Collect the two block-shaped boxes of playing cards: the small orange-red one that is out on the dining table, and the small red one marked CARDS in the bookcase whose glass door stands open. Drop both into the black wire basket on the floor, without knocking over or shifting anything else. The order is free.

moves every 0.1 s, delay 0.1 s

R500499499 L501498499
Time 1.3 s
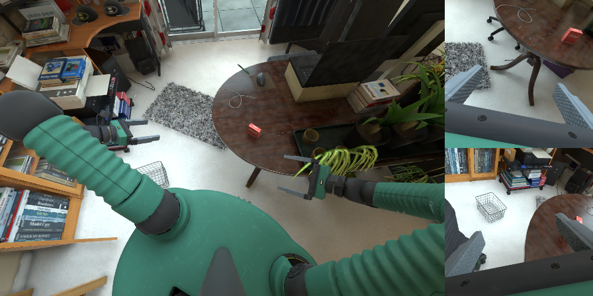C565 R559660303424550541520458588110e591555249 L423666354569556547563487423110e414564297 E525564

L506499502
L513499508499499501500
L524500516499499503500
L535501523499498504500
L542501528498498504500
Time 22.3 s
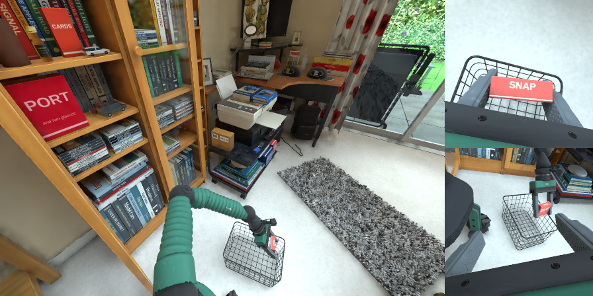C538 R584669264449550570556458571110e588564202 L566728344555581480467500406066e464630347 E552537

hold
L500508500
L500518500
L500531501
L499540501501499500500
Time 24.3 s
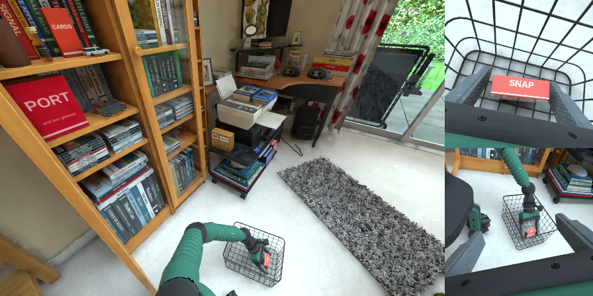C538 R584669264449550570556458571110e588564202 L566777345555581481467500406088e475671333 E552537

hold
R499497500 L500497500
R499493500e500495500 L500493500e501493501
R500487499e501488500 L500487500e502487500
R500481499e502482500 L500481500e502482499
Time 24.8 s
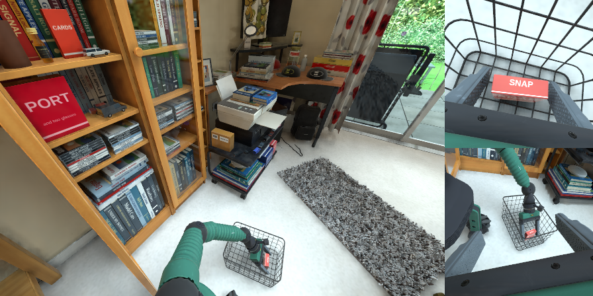C538 R584668264449550570556458571110e588564202 L566777345555581481467500406088e475671333 E552537

R500476499e500478500 L500476500e500478500
R500472500e497475500 L500471500e498474503
R500472500e497476500 L500472500e498474503
R499475500e499478500 L500475500e499477501
R499478499e501479500 L500477500e500479500
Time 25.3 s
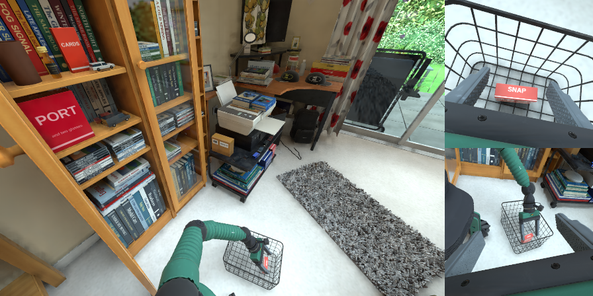C538 R584667264449550570556458571110e587564202 L566775345555581481467500406088e474670334 E552537

R500478499e501479500 L500477500e500479500
R500479499e502480500 L500478500e500480499
R500478500e501480500 L500478499e500480499
R500477500e500479500 L500478499e500479500
R500479499e501480501 L500479500e501480499
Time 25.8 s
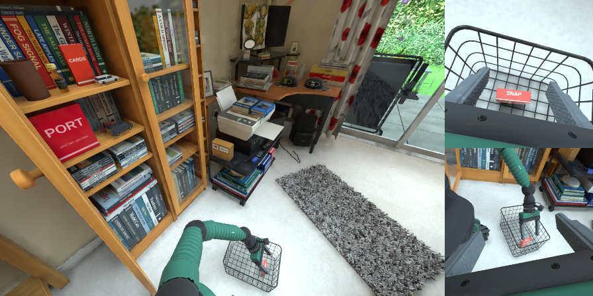C538 R584667264449550570556458571110e587564201 L566775345555581481467500406088e474670334 E552537

R499478499e501480501 L500477500e500480499
R499478500e501480500 L500477500e500480499
R499478500e501480500 L500478500e500479500
R500478499e501480500 L499478500e501479500
R500478499e501479501 L499478500e500479499
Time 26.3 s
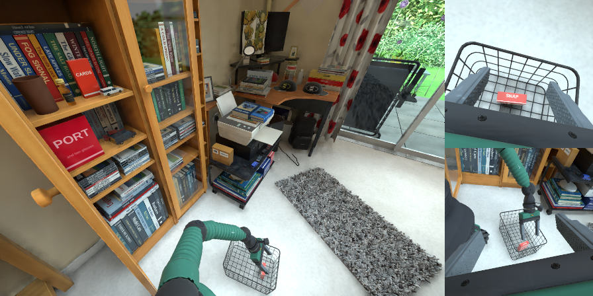C538 R584667264449550570556458571110e587564201 L566775345555581481467500406088e474670334 E552537

R500480499e503480501 L500479500e501481498
R500484500e506484501 L500484499e503484496
R500490500e505490500 L500489499e503490497
hold
hold
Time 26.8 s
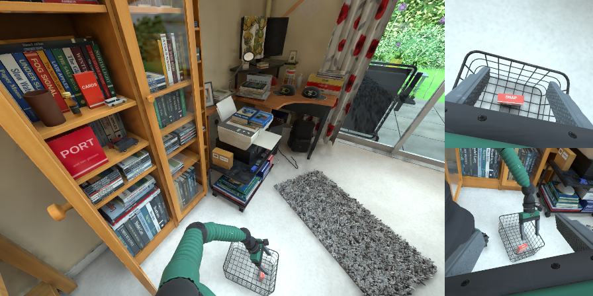C538 R584669264449550570556458571110e589564202 L566777345555581481467500406088e475671333 E552537

hold
L500498500
hold
L500498500
L499492506501497500500
L498484513502494499500
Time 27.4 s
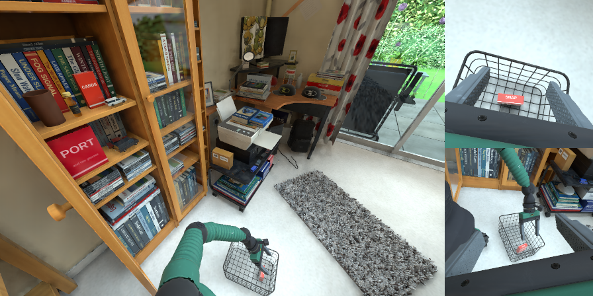C538 R584669264449550570556458571110e588564201 L566777345555581481467500406088e475671333 E552537

L496473523504491498500
L494465532505488497500
L493458538506486497500
L492457539506485497500
R500498499 L492456537506485496500
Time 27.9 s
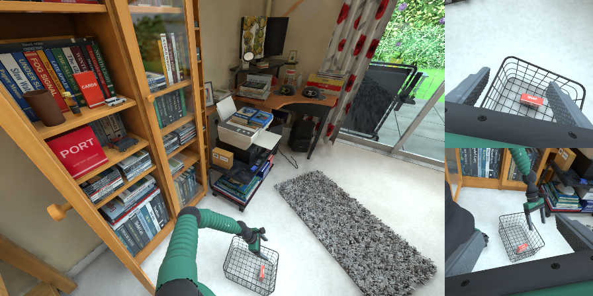C538 R584669264449550570556458571110e589564201 L563761360560580500487510401088e469656341 E552537

L491455537505485496500e543418516
Re500500500 L489451540506485496500e533433505
L485453539507484497500e518448499
L483453538507484497500e511454496
L482454536506485497500e504461495
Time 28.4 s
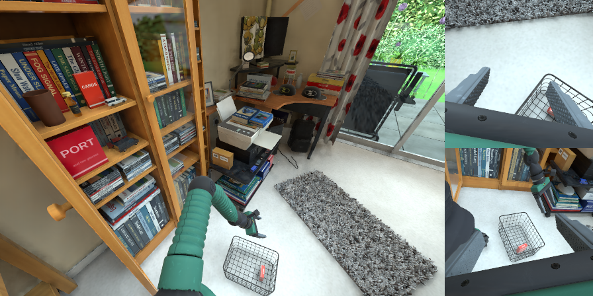C538 R584669264449550570556458571110e588564201 L557738380562574526516520403088e483619348 E552537

L481454534506486497500e500463493
L479454533506485497500e499466492
L478454532506485497500
L476453530506486497500
L474453528506486497500
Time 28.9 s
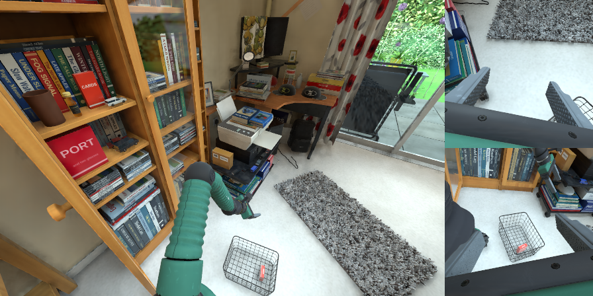C538 R584669264449550570556458571110e588564201 L546714398556567549542529414088e483599344 E552537

L473453527506486497500
L472453526506486497500
L470453525506486497500e495472484
L470453522506486497500
L468453521506486497500e508472480
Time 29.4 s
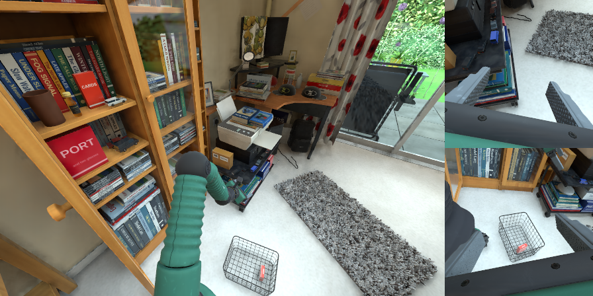C538 R584669264449550570556458571110e588564201 L531690411545558568563534430088e481582336 E552537

L467453519506486497500e524472476
L467453517506486498500e534475472
L466452516506486498500e537479471
L464452515506485497500e536483471
L463451513506485497500e535487472
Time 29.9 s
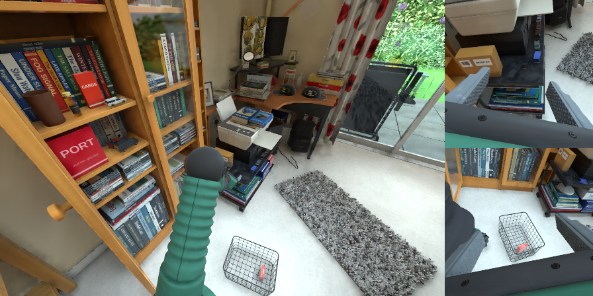C538 R584669264449550570556458571110e588564201 L513667421529548583580536451088e491569323 E552537

L463452510506486498500e532491473
L463451508507486498500e528493474
L462452507507485497500e524495477
L461453505506485497500e521496479
L460453504506486498500e518497480
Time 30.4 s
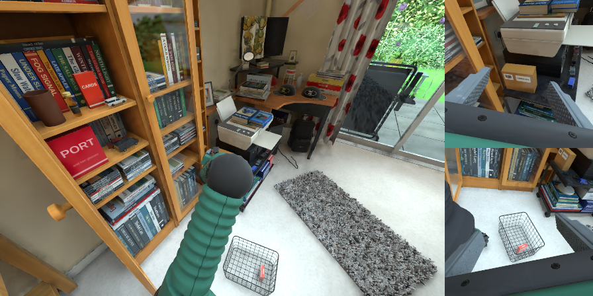C538 R584669264449550570556458571110e588564201 L493642425509538592591535477088e505563310 E552537

L460453501506486498500e516498481
L460453499506486498500e515499483
L460454497506486498500e516501485
L460454496506485498500e517504487
L460454494506485498500e518506489
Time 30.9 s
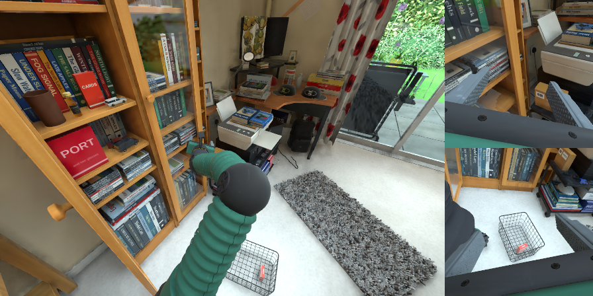C538 R584669264449550570556458571110e588564202 L472619425487529595595531503088e511561300 E552537

L460454492506486498500e518507491
L460454489506486497500e516507493
L460454487506486497500e514506494
L460455485507485498500e511505495
L461455484507485498500e507503495
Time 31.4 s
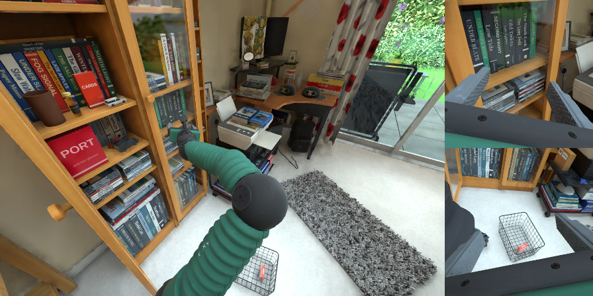C538 R584669264449550570556458571110e588564202 L452596419466521591593524529088e517562295 E552537

L462456482506486498500e502500494
L461456479506486498500e497496493
L462456477506485497500e493492490
L463456475506485497500
L464457473506485497500
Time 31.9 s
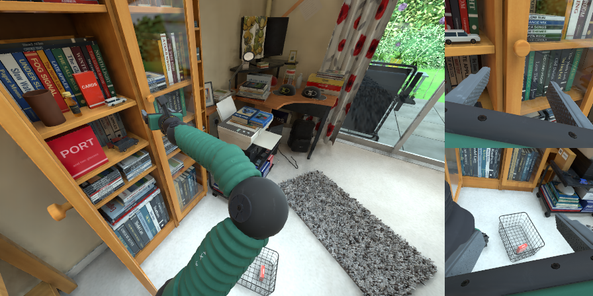C538 R584669264449550570556458571110e588564202 L432574409444514582583515554088e516559290 E552537

L464459472506485497500
L464459472506486498500
L463459473506486498500e488494498
L460461478506487497500e484494505
L456465486505488498500e477494512
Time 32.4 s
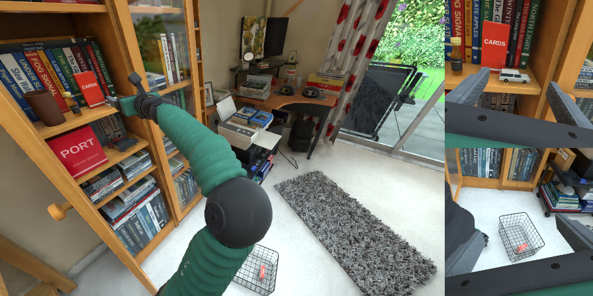C538 R584669264449550570556458571110e588564202 L413553395426510566567505574088e507554285 E552537

L454473501503491499500e470495521
L455482515502495500500
L463490520
L474494517501500500500
L487496510
